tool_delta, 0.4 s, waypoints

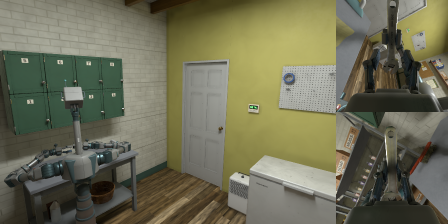R -972 727 1915, -92 -11 -38, -27 88 40, 20. L -991 738 1873, 81 0 58, 28 -87 -39, 56. Base. Camera 1000, 0 19 98, 100 0 0

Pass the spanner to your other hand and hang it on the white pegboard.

R546507451489518492480 L500499500501499500500 B500500500
